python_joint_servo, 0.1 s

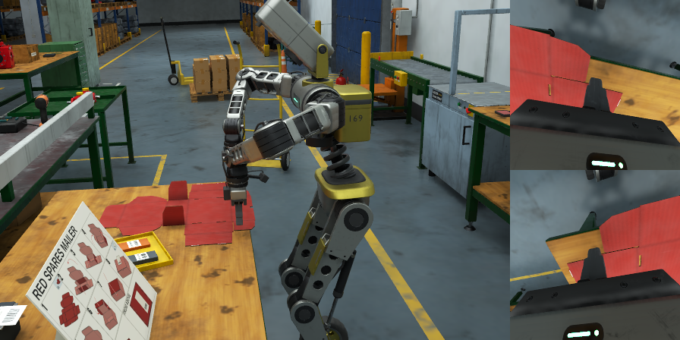R joints 95 54 -125 126 -107 63 -104, 321 -211 841, 0 0 -100, 1 100 0, 0. L joints 89 53 -117 125 73 -68 75, 328 197 842, 0 0 -100, 1 100 0, 0. Torso joints 423. Base. Camera 391 1756 1514, -7 -95 -31, -100 9 -3
right.servo_j([1.664, 0.942, -2.188, 2.207, -1.870, 1.108, -1.809])
right.gripper.move(0.000)
left.servo_j([1.551, 0.924, -2.042, 2.180, 1.265, -1.182, 1.305])
left.gripper.move(0.000)
torso.move(0.423)
base.move(0.000, 0.000, 0.000)

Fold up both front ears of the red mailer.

right.servo_j([1.587, 0.987, -2.149, 2.215, -1.928, 1.125, -1.820])
left.servo_j([1.528, 0.943, -2.070, 2.188, 1.221, -1.158, 1.310])
